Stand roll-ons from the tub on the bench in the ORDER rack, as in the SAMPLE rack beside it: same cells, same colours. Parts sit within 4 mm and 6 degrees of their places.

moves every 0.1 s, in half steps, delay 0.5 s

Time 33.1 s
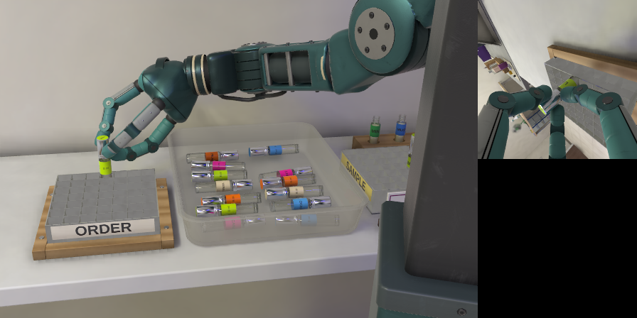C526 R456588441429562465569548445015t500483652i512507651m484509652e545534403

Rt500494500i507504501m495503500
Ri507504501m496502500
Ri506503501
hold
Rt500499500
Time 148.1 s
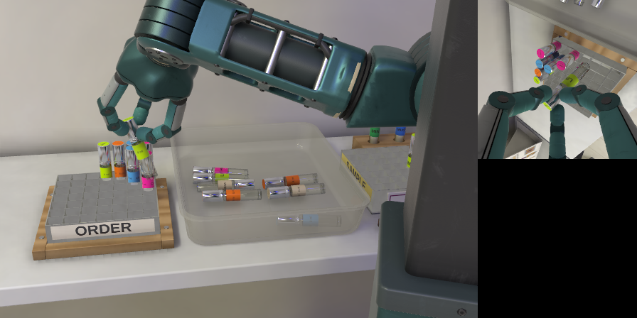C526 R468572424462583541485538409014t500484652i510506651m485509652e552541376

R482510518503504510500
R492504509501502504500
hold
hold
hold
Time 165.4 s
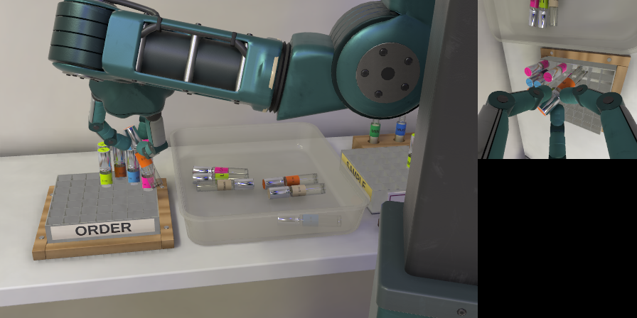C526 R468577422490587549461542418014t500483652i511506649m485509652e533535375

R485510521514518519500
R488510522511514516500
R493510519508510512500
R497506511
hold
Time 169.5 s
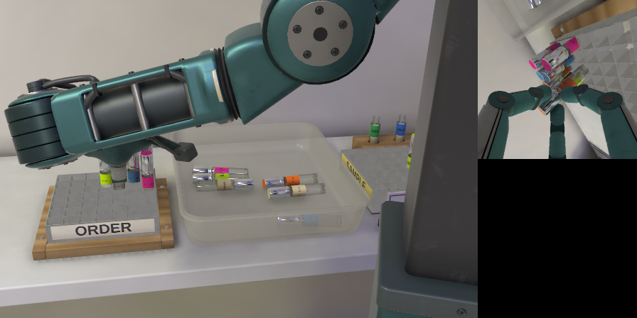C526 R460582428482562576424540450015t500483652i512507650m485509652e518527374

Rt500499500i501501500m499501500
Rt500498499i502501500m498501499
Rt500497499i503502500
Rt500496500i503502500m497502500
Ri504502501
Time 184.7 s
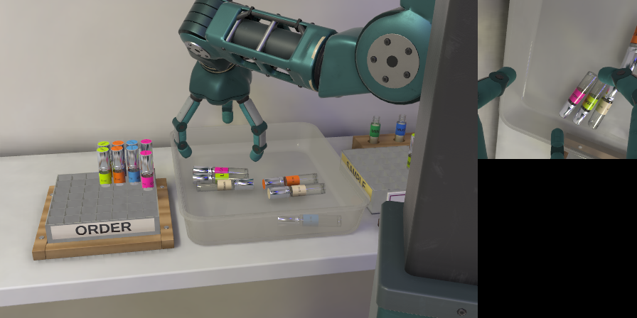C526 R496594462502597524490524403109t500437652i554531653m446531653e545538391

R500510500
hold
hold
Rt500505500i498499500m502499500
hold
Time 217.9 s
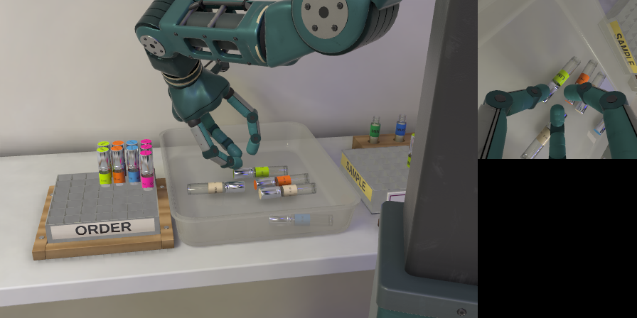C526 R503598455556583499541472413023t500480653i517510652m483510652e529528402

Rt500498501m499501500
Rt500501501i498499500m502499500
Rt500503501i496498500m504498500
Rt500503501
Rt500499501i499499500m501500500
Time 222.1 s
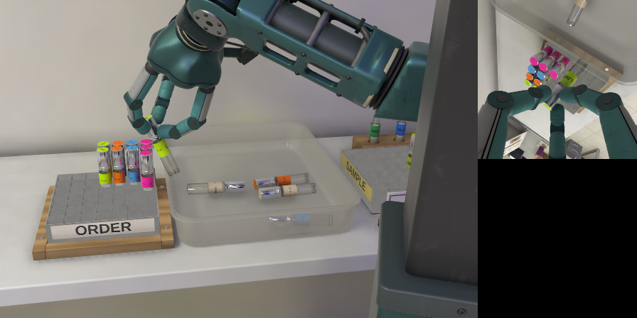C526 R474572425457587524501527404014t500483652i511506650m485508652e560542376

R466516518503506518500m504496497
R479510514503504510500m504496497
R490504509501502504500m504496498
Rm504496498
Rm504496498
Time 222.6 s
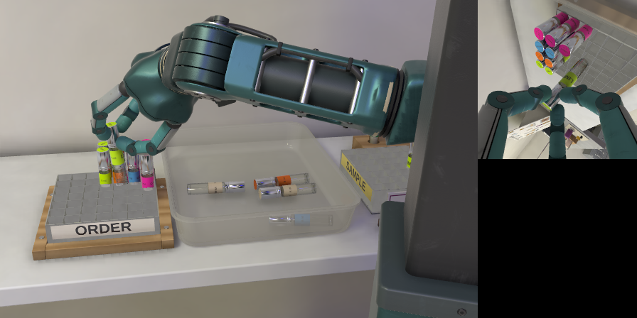C526 R461575424437569536482532407014t500483652i511506650m485509652e560542375

Rm504496498
Rm504496498
R502502501t500503499m504496498
R503504503m503497498
R501504504i501500500m503497498
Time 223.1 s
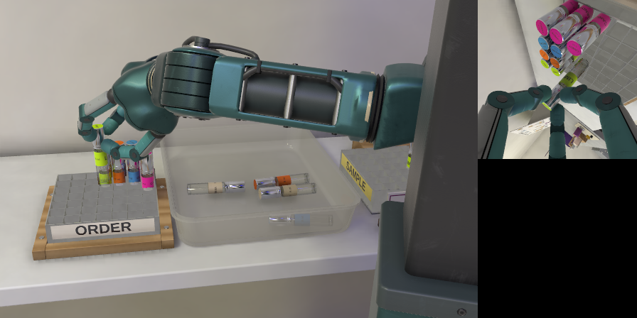C526 R457577427434564539478533408014t500483652i511506650m485509652e556542376

R501504504t500502499m503497499
R501502502m503497499
Rm503497499
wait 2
R498500499
hold
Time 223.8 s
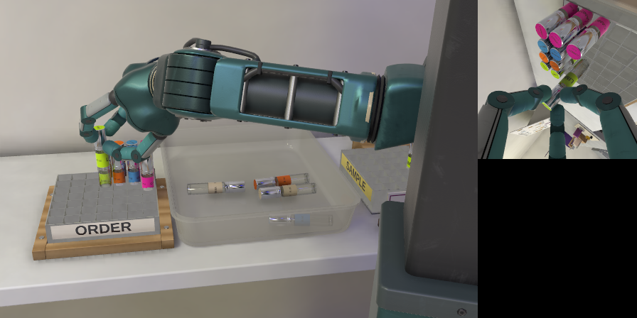C526 R457578428434564539478533408015t500483652i511506650m485509652e556542376

hold
R500502500
R500504500
R500504500
R500504500
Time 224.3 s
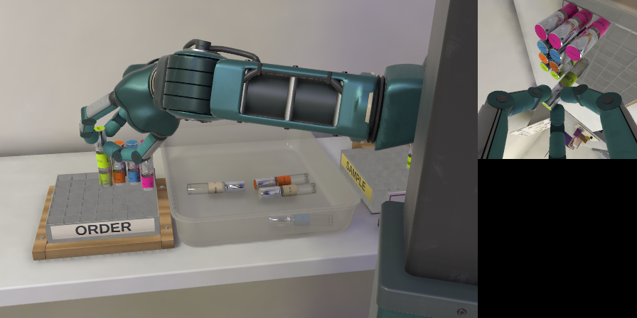C526 R457578428434564539478533408015t500483652i511507650m485509652e556542376

R500504500
hold
hold
hold
R500510500m503497498
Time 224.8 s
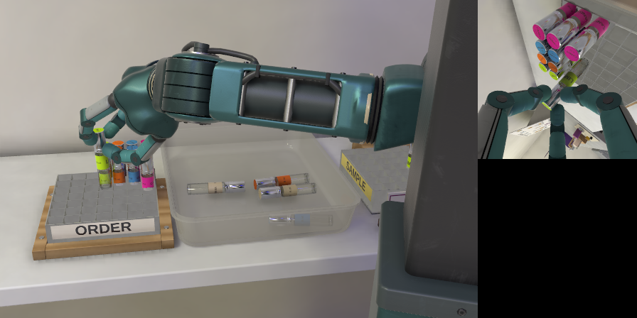C526 R457579428434564539478532408015t500483652i511507650m485509652e556542376

R500520500
R500524500
R500522500t500502499m502498499
R500514500t500501500m501499500
Rt500499500m499500500
Ri501501500m499501500
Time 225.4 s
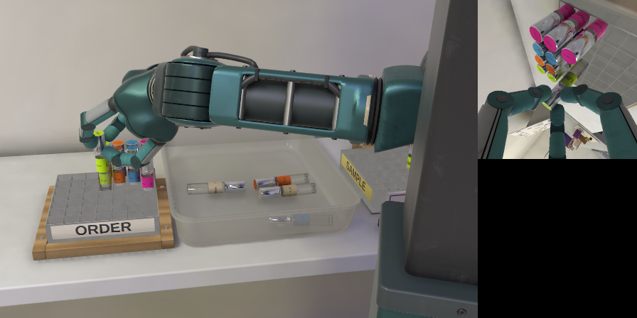C526 R457581428434564539478533408015t500482652i511507650m485509652e556542376

Rt500498500i502501500m498501500
Rt500497500i503502500m498501500
Rt500495500i506504501m496503500
Ri507504501
Rt500497500i506503502m497502500
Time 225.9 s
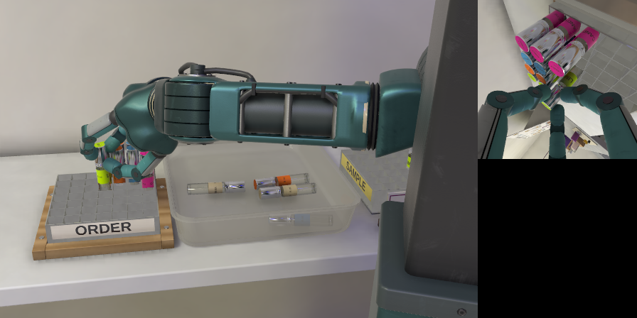C526 R457584428434564539478533408017t500481652i511507650m484509652e555541376

Ri504502501
hold
hold
hold
hold
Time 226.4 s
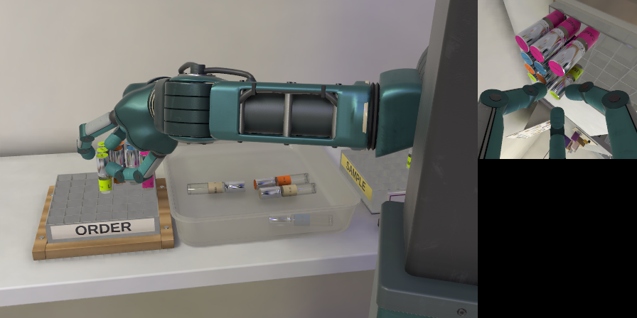C526 R457584428434564539478533408030t500476652i519511651m480512652e555541376

hold
hold
hold
hold
hold
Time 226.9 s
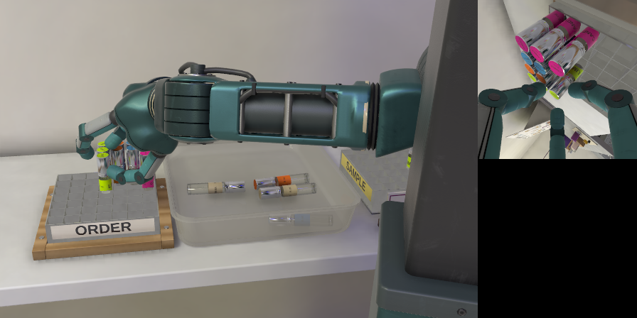C526 R457584428434564539478533408032t500475652i521512652m479512652e555541376

R507492496
R512486492
R519480493498498494500
R524476495496494487500t500503500i498499500m502499500
R532482501495490474500t500502499i498499499m503498499
R540492509493488467500t500509497i489494496m512493495
R548500515491488463500t500501500i500500501m501500500
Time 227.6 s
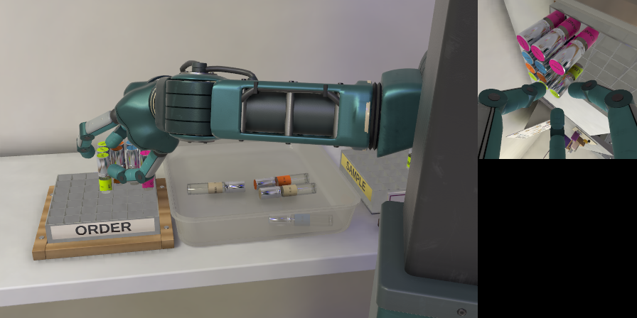C526 R458583427434564539478532408032t500475652i521512652m479512652e557542376

R555502518490488463500t500506498i493496497m508496497
R559506518489486462500t500498502i503502502m496502502
R564508521491486461500t500502500i496498499m504498499
R565512523491486461500t500497502i504502503m495503503
R563514526491486461500i503502502m496502502
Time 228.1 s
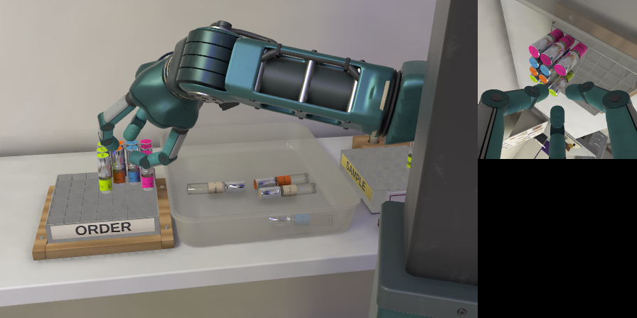C526 R467580428447579530492531405018t500481651i515509650m486508650e560542375

R563514530491486463500
R561514531491486463500
R559516533491486461500
R557516534491486461500
R554518535491488461500
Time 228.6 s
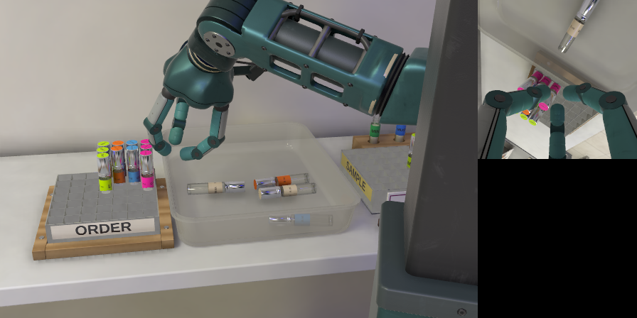C526 R484583432473595517513521403022t500480652i517510652m484509652e560542377

R549518534491488461500
R545518535491486463500
R541518534491486463500
R537520533491486463500
R532518531491488463500
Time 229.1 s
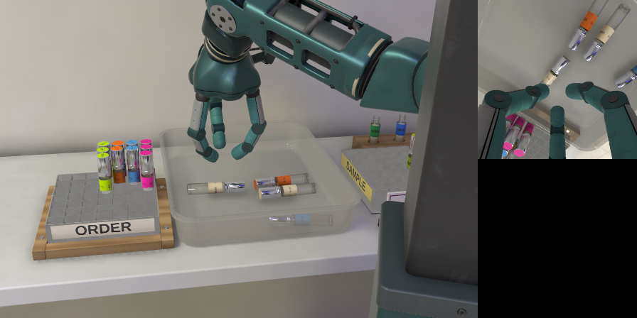C526 R500587440504600507529506405025t500480653i518510653m482510653e556541382

R526516524492488465500
R520512519493488467500
R512510513492490471500
R506508507493492477500
R502504501
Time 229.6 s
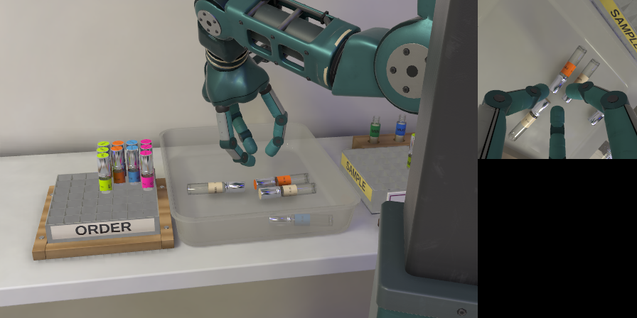C526 R511592449536593502539486409025t500480653i518510653m482510653e548539389

hold
hold
R503508489500500500500
R504518478
R499526475
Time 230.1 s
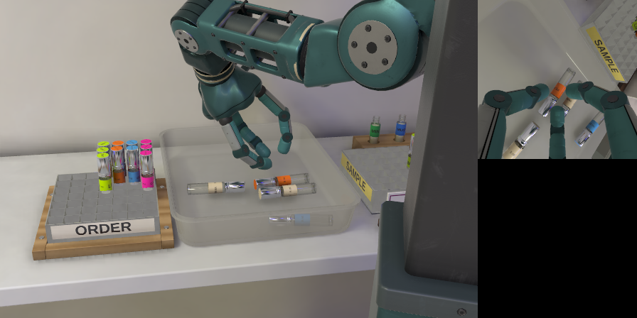C526 R514594452556583500542472414025t500480653i518510653m482510653e541535395

R493528481
R487526489
R484522494
R489518497
R494514500
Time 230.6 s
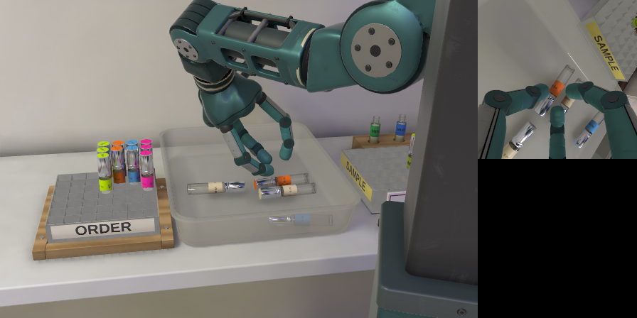C526 R515597448556583500542472413025t500480653i518510653m482510653e542536393

hold
R499506498
Rt500498501
Rt500504500i495497499m504498500
Ri495497500
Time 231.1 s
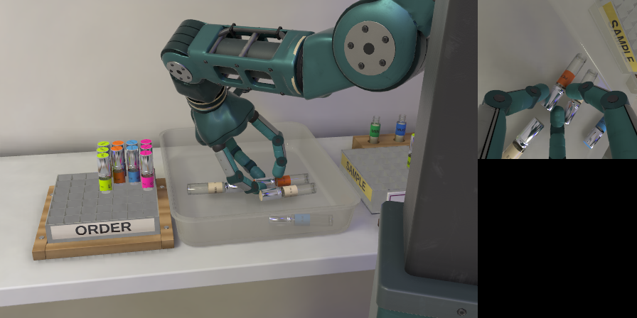C526 R512602447556583500542472413024t500481652i518510653m482510652e539535393

Rt500499501i495497500m499500501
Rt500501499i496498498m503498498
Rt500505497i492496495m507496496
hold
R502498499
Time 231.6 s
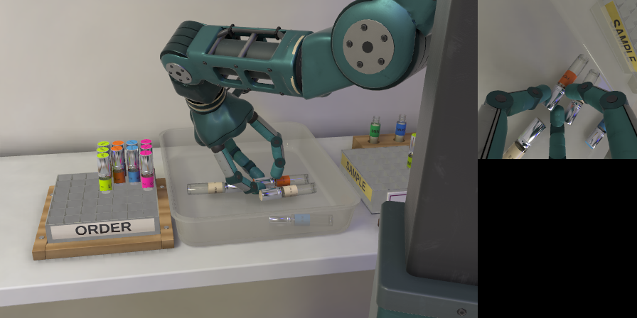C526 R512602447556583500542472413020t500483652i516509653m484509652e539535394

R501486498
R502472499i496497498
R500462500t500505498i498499500m507496497
R500458500i499499500m506496497
R500460500t500503499i500500501m504497498
R500470500m504497498
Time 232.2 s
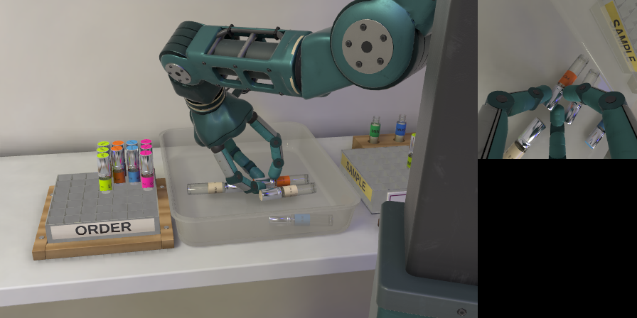C526 R512602447556583500542472413017t500483652i513507651m485509652e539535393

hold
hold
hold
R498480499504506505500
R495460495508512512500
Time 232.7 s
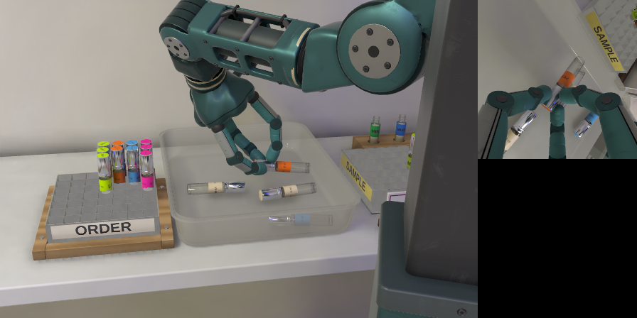C526 R512594447556583500542472413014t500483652i510506650m485509652e541536392

R489454491512516520500
R484462486513518523500
R477468484515522525500
R472472481515524525500
R467476478516524527500
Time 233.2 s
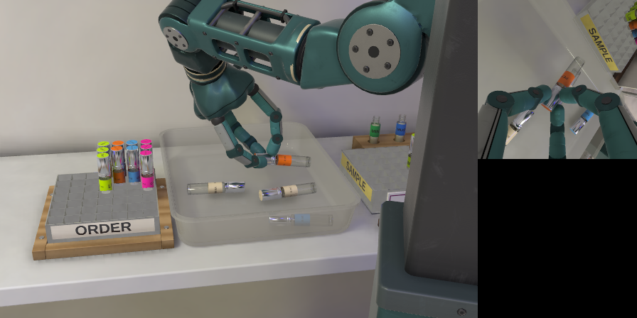C526 R511589447554584500540474412014t500483652i510506650m485509652e541536392

R464480477516522527500
R464482477516522527500
R462482476516524527500
R459484474514524527500
R457486473514524527500t500504498m503497498
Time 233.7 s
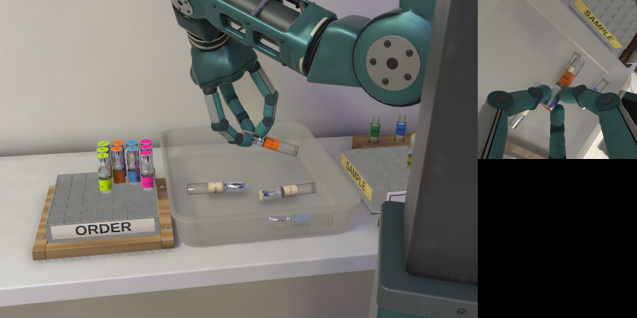C526 R506581443537593503529491405014t500483652i510506650m485509652e544538389

R457488473516522527500
R457490473516522527500m503497498
R457490475516522529500m504496499
R457490475516524529500m504496499
R459492474516524527500m504496498
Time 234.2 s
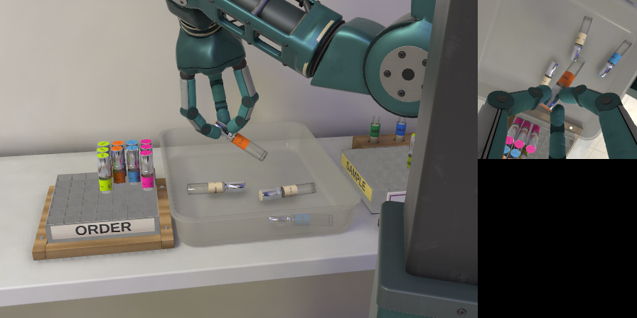C526 R496577437515598511508510401014t500483652i510506650m485509652e545539384

R457494475514524527500
R457494475514522527500
R458496477514522527500
R460498478516522529500
R463500481516524529500
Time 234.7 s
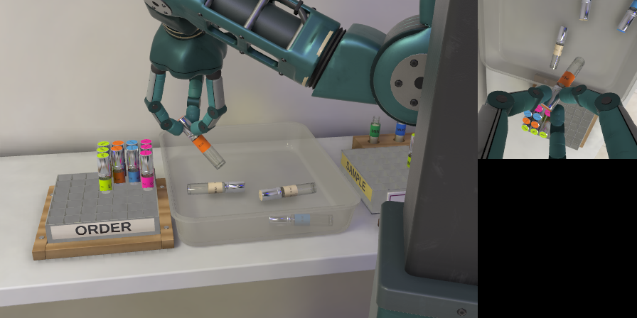C526 R483573430493596526481524405014t500483652i510506650m484509652e545539380

R464502483516524527500
R465504487514522527500
R467508493514522527500
R473514499514522527500
R477518507513520525500
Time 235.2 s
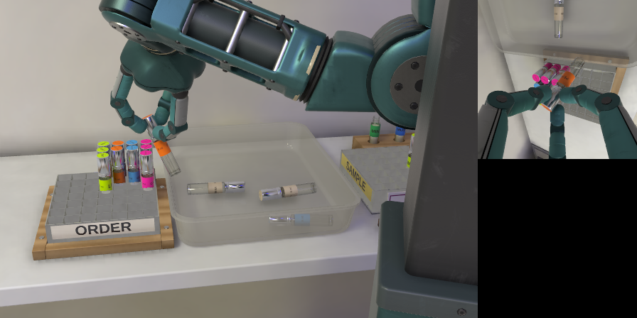C526 R472572425477588542457529415014t500483652i510506650m485509652e542539377

R484520511512518521500
R489518513509514516500
R493514512507510510500
R498510509504504505500
hold
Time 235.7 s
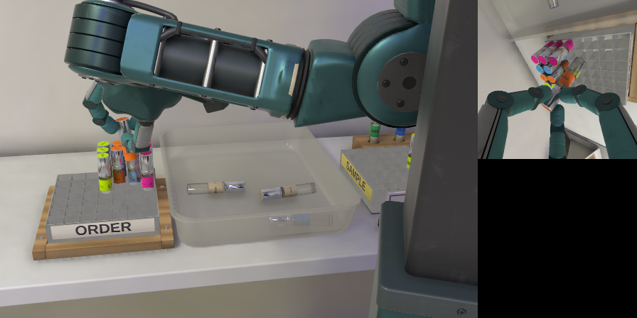C526 R464574423468575558434527430014t500483652i510506650m485509652e536537375

hold
hold
R497500505t500503499m503497498
R492502509i501500500m503497498
R492504509m503497499
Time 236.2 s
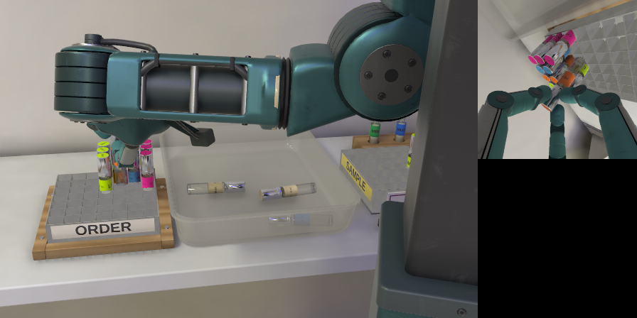C526 R462578426466567566425524438014t500483652i510506650m485509652e534536375

R495504505501502502500i501501500m502497499
R499504502m502497499
R500502500500500500500t500502499m503497498
Rm503497498
Rm503497498
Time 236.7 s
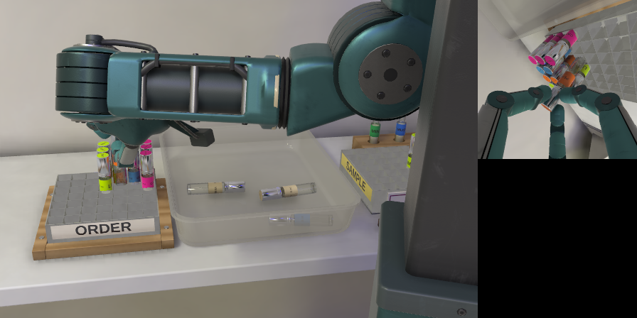C526 R461578427466567566426524438015t500483652i510506650m485509652e533535375

Rt500503499m503497499
R502500499504502499500m502497499
R501500498506502500500m502497499
R499500498506502500500m503497499
R500502500506502500500m503497498
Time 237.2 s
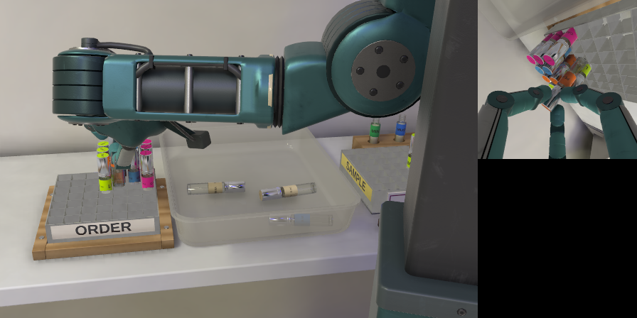C526 R461579428466567566425523438016t500483652i511507650m484509652e532535375

Rm503497498
Rm503497498
Rm503497499
hold
hold
